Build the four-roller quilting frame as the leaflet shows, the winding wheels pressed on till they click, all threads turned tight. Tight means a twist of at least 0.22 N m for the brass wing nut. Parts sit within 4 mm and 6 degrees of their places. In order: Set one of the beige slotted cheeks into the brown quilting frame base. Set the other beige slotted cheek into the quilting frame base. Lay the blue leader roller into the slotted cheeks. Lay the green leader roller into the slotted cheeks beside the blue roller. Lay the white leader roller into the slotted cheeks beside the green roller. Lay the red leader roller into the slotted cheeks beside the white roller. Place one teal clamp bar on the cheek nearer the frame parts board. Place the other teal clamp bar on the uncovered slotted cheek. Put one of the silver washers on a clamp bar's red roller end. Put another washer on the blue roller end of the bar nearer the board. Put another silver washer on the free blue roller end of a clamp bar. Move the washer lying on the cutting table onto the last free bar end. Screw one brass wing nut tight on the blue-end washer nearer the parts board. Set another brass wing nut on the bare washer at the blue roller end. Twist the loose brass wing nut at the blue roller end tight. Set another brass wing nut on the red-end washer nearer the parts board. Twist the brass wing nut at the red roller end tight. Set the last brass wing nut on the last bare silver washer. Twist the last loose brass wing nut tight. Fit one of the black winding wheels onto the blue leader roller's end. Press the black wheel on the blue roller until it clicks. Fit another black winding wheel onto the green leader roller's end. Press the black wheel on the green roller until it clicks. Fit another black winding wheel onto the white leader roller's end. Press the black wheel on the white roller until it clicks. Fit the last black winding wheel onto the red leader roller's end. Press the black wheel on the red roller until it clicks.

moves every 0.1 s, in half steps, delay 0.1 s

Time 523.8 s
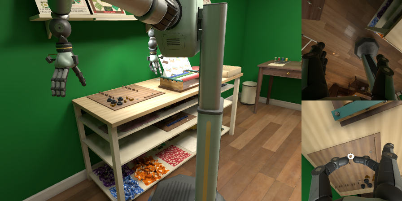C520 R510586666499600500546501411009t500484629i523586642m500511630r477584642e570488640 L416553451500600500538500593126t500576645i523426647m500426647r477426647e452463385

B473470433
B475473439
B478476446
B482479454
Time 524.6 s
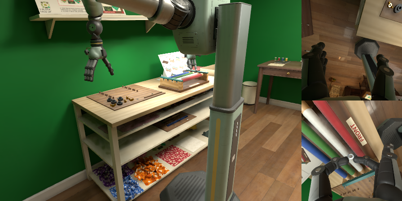C520 R586586679499600500519501402009t500484629i523586642m500511630r477584642e639488636 L433553500500600500563500578126t500576645i523426647m500426647r477426647e448463430

hold
hold
hold
hold
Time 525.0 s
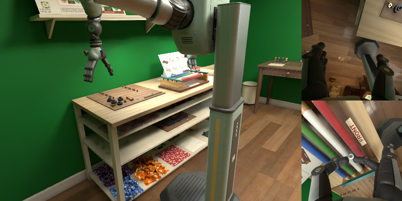C520 R585585678499600501519501402009t500484629i523586642m500511630r477584642e641488636 L432554499500600500563500578126t500576645i523426647m500426647r477426647e448463431

hold
hold
hold
hold
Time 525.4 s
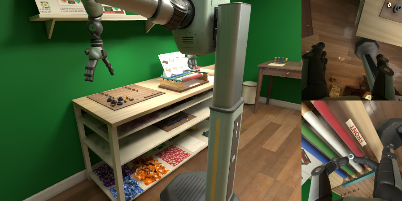C520 R586585678499600501519501402009t500484629i523586642m500511630r477584642e641488636 L433553500500600500563500578126t500576645i523426647m500426647r477426647e448463431

R513498505
R531500517
R554502532500502500500
R573504543
